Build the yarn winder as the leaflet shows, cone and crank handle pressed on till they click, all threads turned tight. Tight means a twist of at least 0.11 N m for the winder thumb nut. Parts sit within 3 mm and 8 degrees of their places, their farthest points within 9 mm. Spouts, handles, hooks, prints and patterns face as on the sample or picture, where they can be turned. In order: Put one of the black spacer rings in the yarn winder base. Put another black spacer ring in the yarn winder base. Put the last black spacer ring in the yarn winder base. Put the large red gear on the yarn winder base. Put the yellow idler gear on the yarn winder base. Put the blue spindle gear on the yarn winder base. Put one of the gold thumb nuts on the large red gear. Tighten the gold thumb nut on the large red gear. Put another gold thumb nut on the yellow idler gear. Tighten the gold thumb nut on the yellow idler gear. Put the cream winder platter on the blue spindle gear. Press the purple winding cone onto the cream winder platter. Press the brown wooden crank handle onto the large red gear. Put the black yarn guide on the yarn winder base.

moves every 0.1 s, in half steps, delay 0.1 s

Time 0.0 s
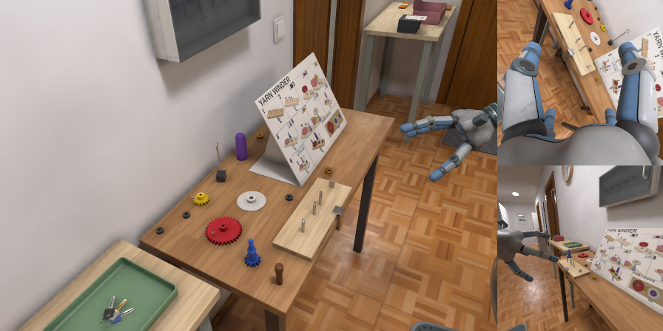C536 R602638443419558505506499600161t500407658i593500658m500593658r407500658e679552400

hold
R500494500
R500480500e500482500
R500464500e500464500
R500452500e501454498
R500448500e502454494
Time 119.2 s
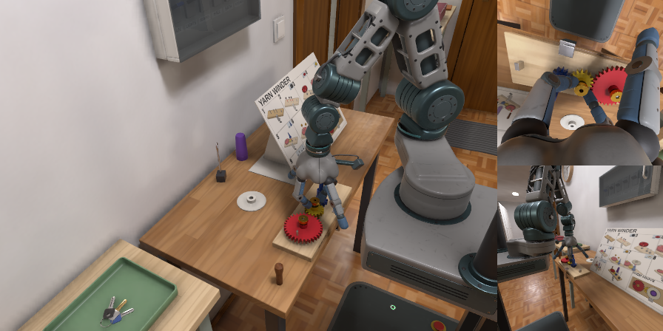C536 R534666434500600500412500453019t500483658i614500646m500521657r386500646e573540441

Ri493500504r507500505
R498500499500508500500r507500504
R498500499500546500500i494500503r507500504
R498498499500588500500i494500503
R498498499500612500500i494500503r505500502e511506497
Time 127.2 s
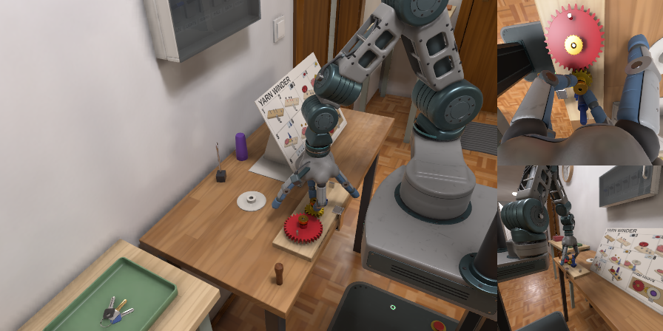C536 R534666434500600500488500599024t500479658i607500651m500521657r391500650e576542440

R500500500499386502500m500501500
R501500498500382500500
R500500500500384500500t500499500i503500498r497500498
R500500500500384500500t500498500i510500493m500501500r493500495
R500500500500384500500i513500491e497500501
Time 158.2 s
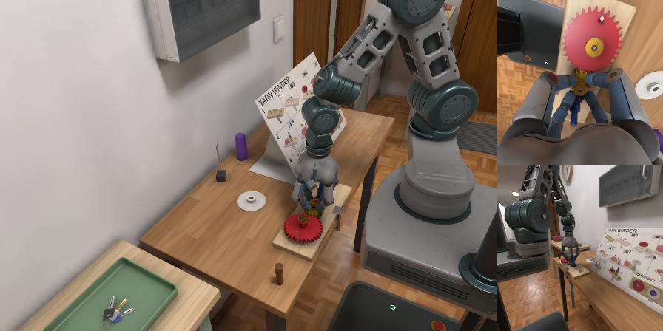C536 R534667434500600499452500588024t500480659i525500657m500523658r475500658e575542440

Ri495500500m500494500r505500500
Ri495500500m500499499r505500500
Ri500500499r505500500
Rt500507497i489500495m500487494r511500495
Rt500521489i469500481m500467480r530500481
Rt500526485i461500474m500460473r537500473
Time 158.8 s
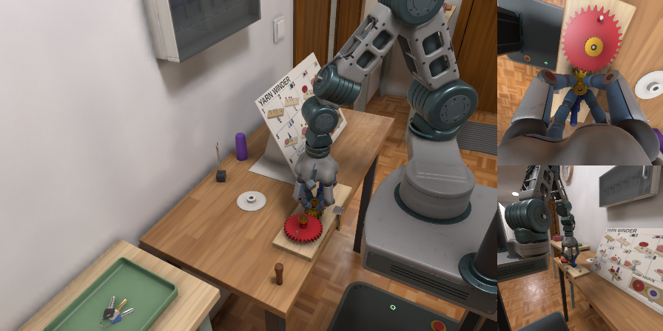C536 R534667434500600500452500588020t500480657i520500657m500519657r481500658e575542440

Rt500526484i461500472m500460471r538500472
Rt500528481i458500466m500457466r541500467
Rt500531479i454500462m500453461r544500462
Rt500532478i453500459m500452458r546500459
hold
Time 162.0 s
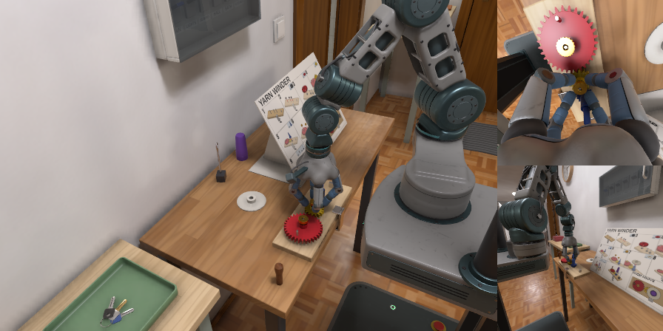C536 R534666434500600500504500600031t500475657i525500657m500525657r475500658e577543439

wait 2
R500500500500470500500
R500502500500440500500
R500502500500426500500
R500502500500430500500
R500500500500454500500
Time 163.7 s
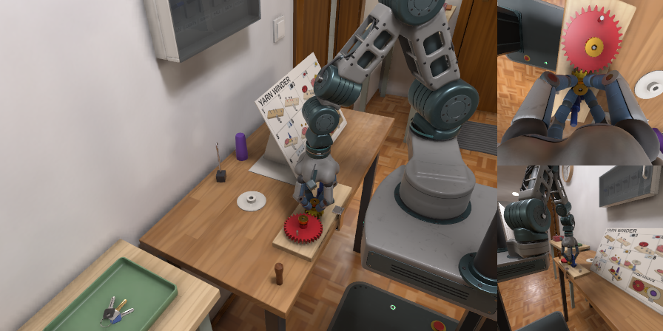C536 R534667434500600500452500588021t500480659i521500658m500520659r480500658e575542440

R500500500500504500500t500529481i458500469m500460469r540500469
R500498500500530500500t500525485i463500474m500464474r535500475
R500498500500558500500t500524485
R500498500500572500500t500526484i461500472m500462472r537500473e509506496
R500498500500572500500t500529481i457500467m500458466r541500467
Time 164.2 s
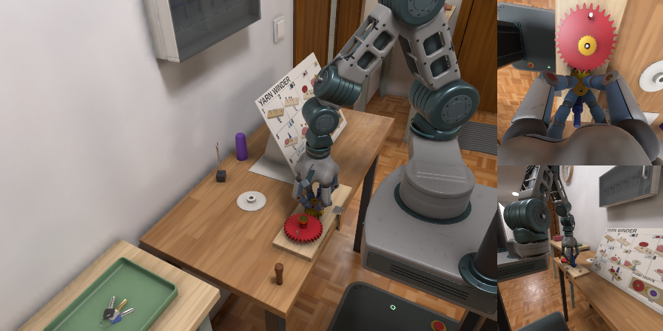C536 R534667434500600500476500597018t500482656i520500657m500519657r483500657e576543439

R498498504500548500500t500530479i452500460m500454460r544500463
R499498502498520499500t500532477i452500458m500453458r545500460
R499498502500506500500
hold
hold
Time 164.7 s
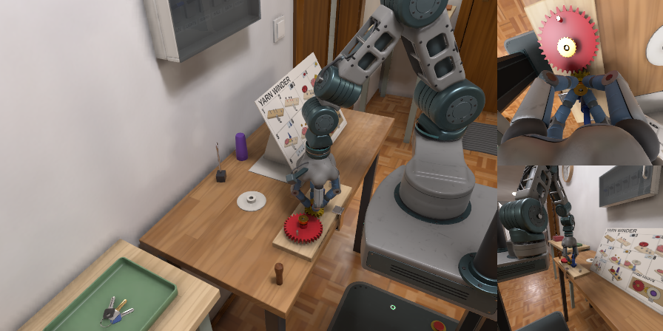C536 R534667434500600500503500600017t500483656i519500657m500518657r483500657e576543439

Rt500517491i472500483m500472483r527500484
Rt500499500i501500500m500499500r501500500
Rt500498500i502500500m500502500r498500500
Rt500496500i504500500m500504500r496500500
Rr497500499
hold
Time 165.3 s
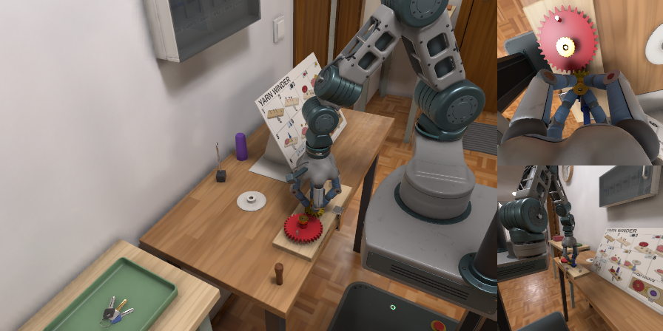C536 R534667434500600500504500600025t500478657i523500657m500522657r479500657e576543439

hold
Rt500499500i501500500m500502500r498500500
R502500501500484500500i501500500r498500500
R502500501500454500500i501500500
R500500500500434500500t500499501i501500500m500501500
R500500500500426500500t500499501r499500501
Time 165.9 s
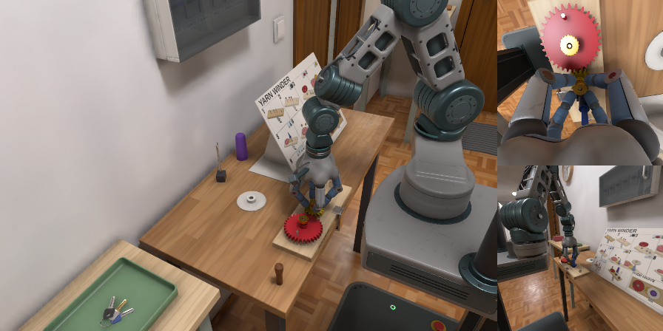C536 R534667434500600500490500600029t500477657i524500657m500524657r477500657e576543439

R500500500500440500500t500499501
R500500500500470500500t500499500
R498500499500492500500r499500500
hold
R500500500t500505500i495500500m500495500r505500500
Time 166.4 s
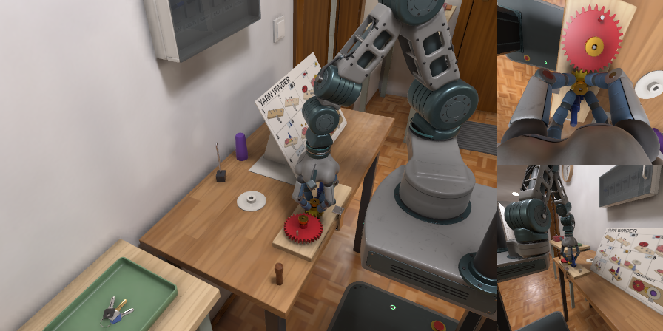C536 R534667434500600500452500588031t500475657i525500657m500525657r475500658e575542440

hold
Rt500505500i495500500m500495500r505500500
Rt500505500i498500500m500495500r506500500
Rt500500499i500500499m500499500r506500500
Rt500507497i489500495m500489495r510500495
Rt500520488i468500481m500469481r529500481
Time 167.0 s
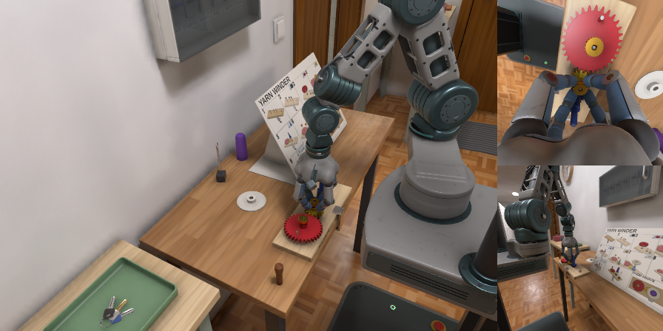C536 R534667434500600500452500588021t500480657i521500657m500520658r482500658e575542440

Rt500528483i459500471m500460471r539500470
R500500500500508500500r538500471
R500498500500522500500t500526484i461500472
R500498500500542500500r537500472
R500498500500562500500t500529481i457500466m500458466r541500466e508506497
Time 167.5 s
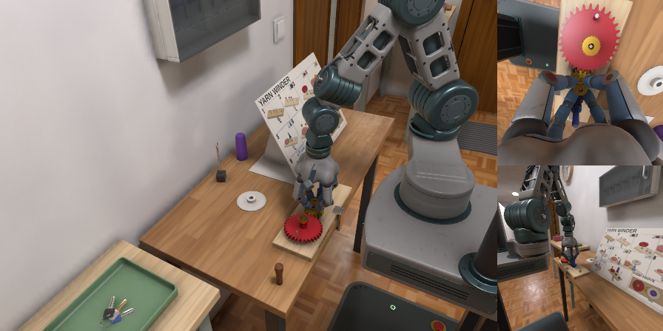C536 R534667434500600500466500594018t500482656i519500657m500518657r483500657e575542440

R500498500500558500500t500532478i454500461m500454460r545500461
R497498501500534500500t500534474i449500453m500451454r547500455
Rt500533476i447500452r545500458
Ri448500454
Ri448500453m501451454
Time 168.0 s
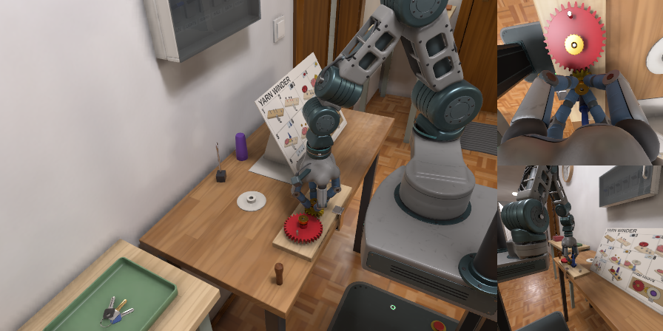C536 R534667434500600500491500600017t500483656i521500658m500518657r485500656e576543439

Rt500526483i457500468m501459468r536500471
Rt500509495i483500492m500484492r514500492
R495496502t500499500i501500500m500501500r499500500
Rt500497500i503500500m500503500r497500500
Rt500497500i504500500m500505500r496500500
R497498501r498500499
Ri502500500
hold
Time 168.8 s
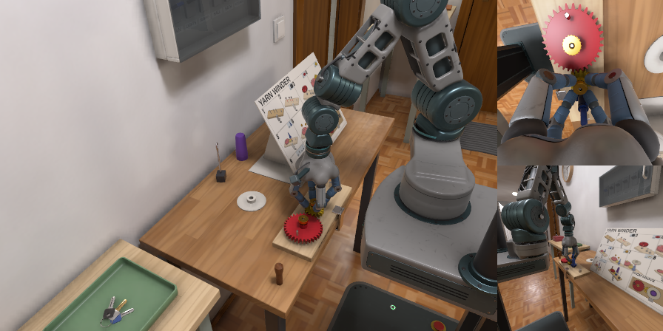C536 R534666434500600500492500600027t500478657i526500658m500523657r479500656e576543440

R500492500
R500478500
R500454500
R500426500m500501500r499500500
R494420503t500499501r497500501
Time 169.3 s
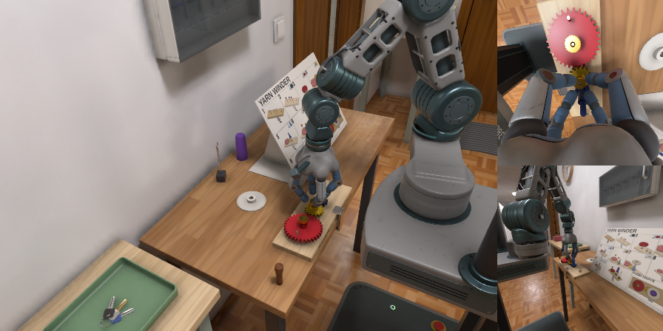C536 R534657434500600500492500600028t500478656i526500658m500524657r479500656e583540440

R482436509t500498501m500502500r496500501
R458466521499496497500t500494501i504500500m500505500r492500501
R429496535500492500500t500494500m500505500
R410518543500490500500
R403532546500490500500
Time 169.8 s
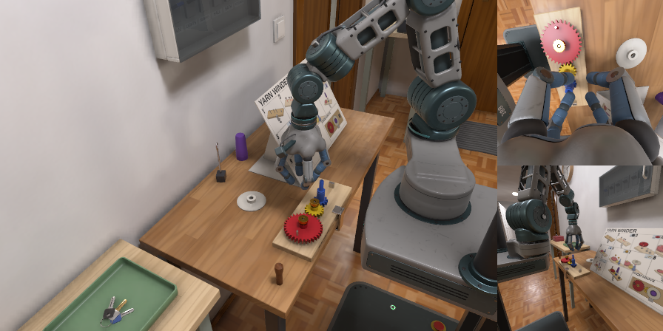C536 R521650441500600500487500599039t500471657i529500658m500529657r471500657e577540444

R403538546500492500500e407542517
R405544547502492501500
R409548545501490503500
R412552542501490503500
R430550533501492503500
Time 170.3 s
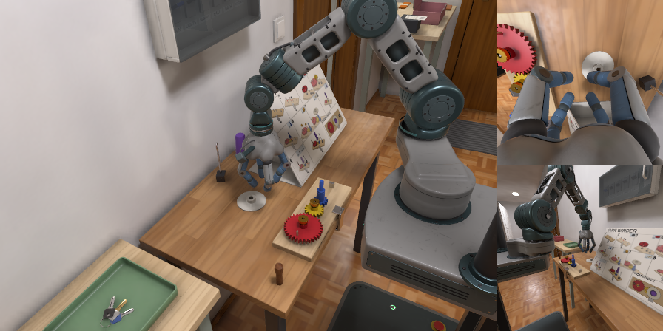C536 R499660451501600499480501598040t500471657i530500658m500529657r471500657e558550448

R458540521
R479526509501498503500
R494512503
hold
hold
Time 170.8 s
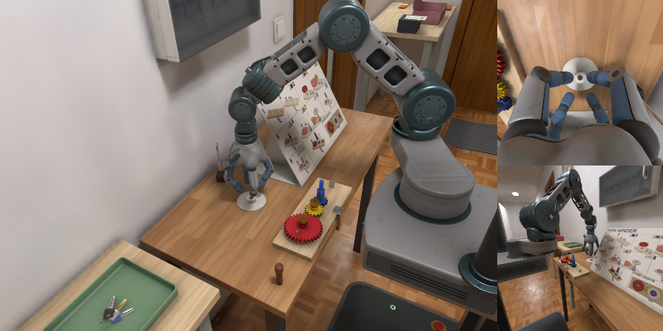C536 R491667455500600500477500597040t500471657i530500658m500529658r471500657e546557450

hold
R500514500
R500528500
R500536500
R500534500
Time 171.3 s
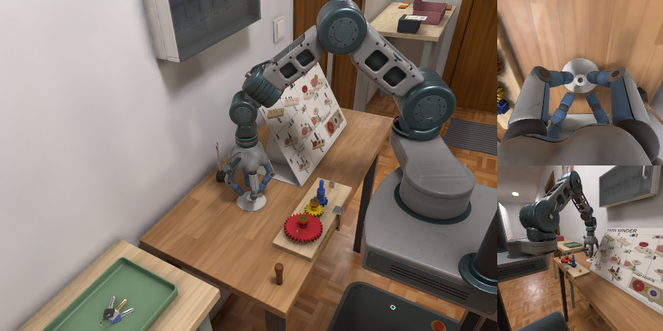C536 R491671455500600500477500597040t500471657i530500658m500529657r471500657e545558450

R500526500
R499516502t500504500i494500499m500495500r504500500
R500516500
R500518500t500504500i494500499m500495500r504500500
R500514500t500504500i495500500m500495500r504500500
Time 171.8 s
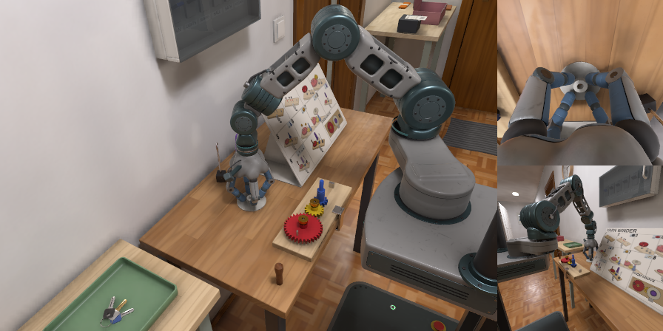C536 R491677455500600500477500597033t500474657i525500657m500526658r474500657e542561451

Rt500504500i496500500m500495500r504500500
Rt500504500i496500500m500495500r504500500
Rt500499500i501500500m500495500r504500500
Rt500499500m500500499r504500500
Rt500503499i495500498m500496498r503500499
R501502498t500507497i490500496m500491496r508500496
R501492498t500509496i486500494m500487494r511500494
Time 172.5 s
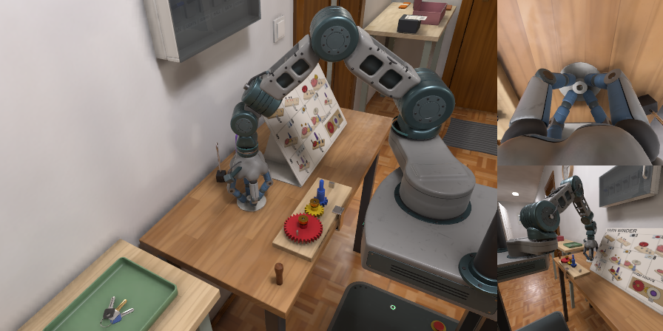C536 R490678455499600500477500597026t500476657i523500658m500521657r479500657e542562451

R503476499
R515454497e530478498
R534434491501500498500t500507497e552464491
R560426484499500497500
R578428480
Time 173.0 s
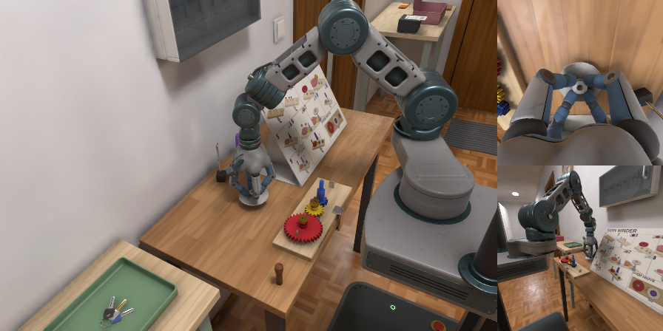C536 R494670454500600500477500597023t500478657i522500657m500520657r480500656e548557450

R591436478499500497500
R596442476500500496500
R598448477
R596456476
R594468477
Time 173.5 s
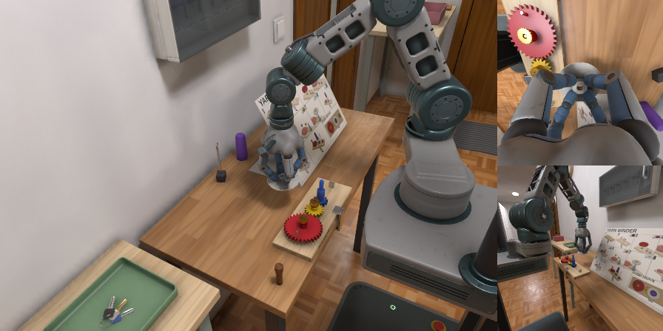C536 R519652448501600500477500597023t500478657i522500657m500520657r480500656e577541445

R591482478500500500500
R578494480
R560500484499500502500
R534502491
R515500497
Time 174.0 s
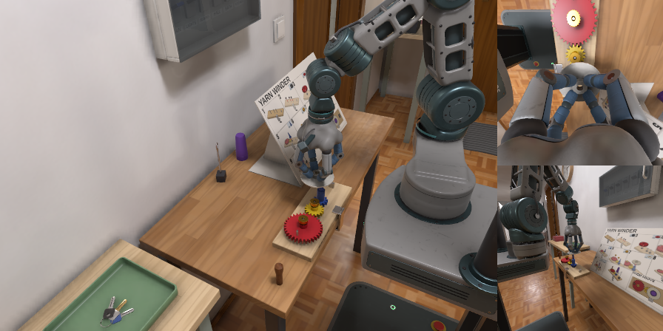C536 R538649443499600500477500597023t500478657i522500657m500520657r480500656e594537443

hold
hold
hold
hold
R499506502
R501514503i487501494r509501496
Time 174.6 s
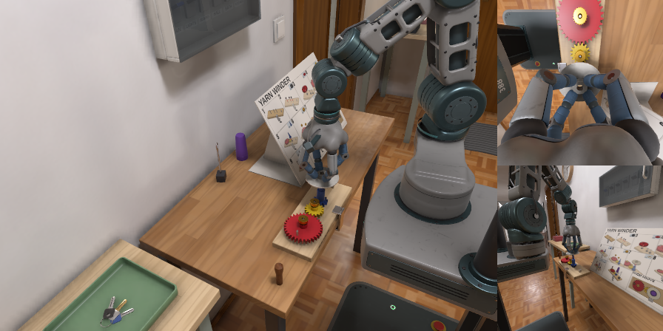C536 R539649443500600500477500597023t500478657i522500657m500520657r480500656e594537443

R501522503
R500526500
R500528500
R501528498
R500528500e484512496
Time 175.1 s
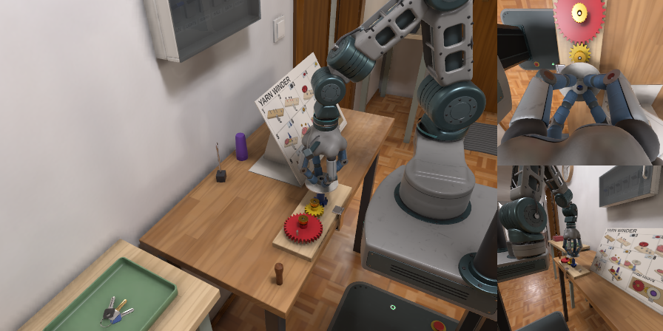C536 R539654443500600500477500597023t500478657i522500657m500520657r480500656e590538443

R500526500
R502516501
hold
hold
R500502500t500505498i490501496m499491496r507501497
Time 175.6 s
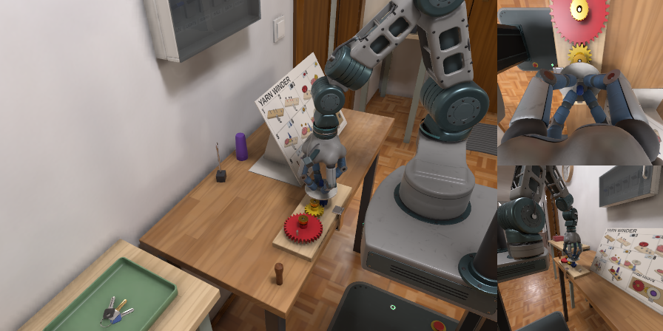C536 R539659443500600500477500597023t500478657i521500657m500520657r480500656e587540443

R500504500t500502499i497500499m500497499r502500499
Rt500499500i501500500m500501500r499500500
Rt500497500i503500500m500503500r497500500
Rt500495500i505500500m500505500r495500500
Rt500493500i507500500m500509500r492500500
Rt500493501i508500501m500510501r491500501
R500502500t500493501i508500501m500510501r492500501
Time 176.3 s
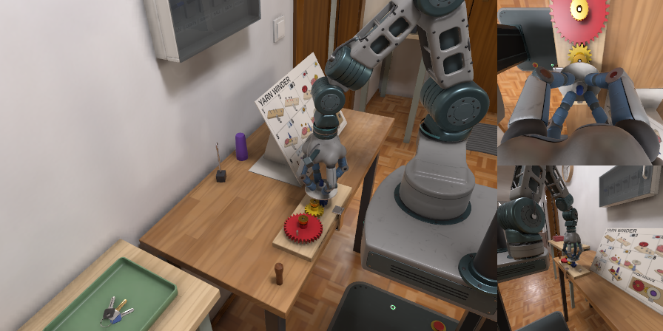C536 R539659443500600500477500597036t500472656i527500657m500527656r473500656e587540443

R500490500i507500501m500508501r493500501
R500474500t500498501i504500501m500504501r496500501
R491454504t500503499i495500499m500495499r504500499
R477440508503498499500t500505499i491500498m500491498r508500498
R453444520506498501500t500503499i494500498m500494498r505500498
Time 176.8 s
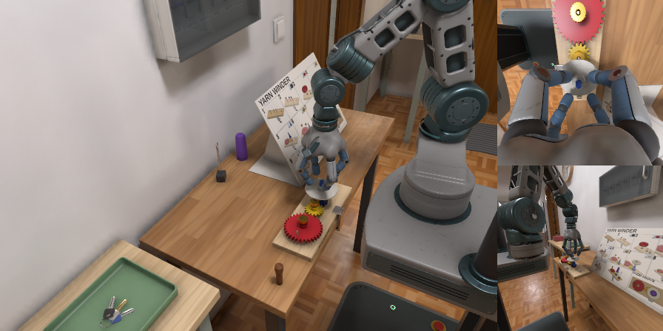C536 R537651444500600501476499597040t500470657i528500657m500529657r471500657e591538443

R431458532509498500500t500496500i504500500m500503500r497500500
R417472538511498501500t500492501i511500502m500510502r490500502
R411478539511498501500t500492501i511500502m500511502r490500502
R412482537512496502500i507500501m500507501
R411484539512496502500
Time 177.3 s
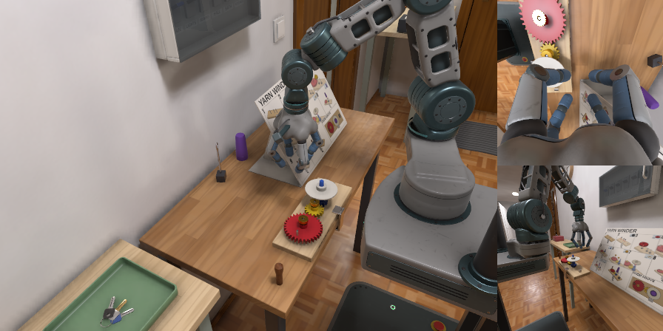C536 R519643453499600508475492596053t500464657i535500658m500535657r465500657e582539445

R411486539512498504500
R413486540512498504500
R414488543513498505500
R412488542514498503500
R413488545514498503500e434528501
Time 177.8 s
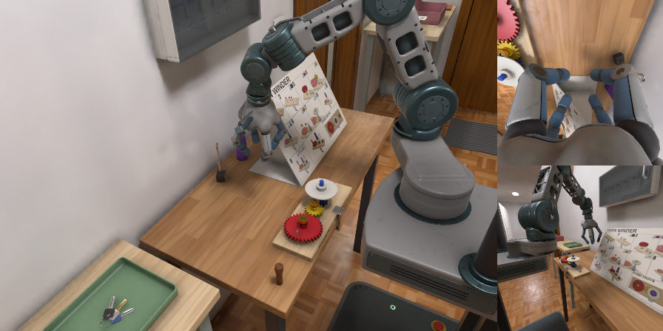C536 R497640464497598518473482595056t500463657i537500658m500537657r463500658e564543446

R416490548515498506500
R423492556514496507500
R428494564514496507500
R444498577512498507500
R464506585508498506500
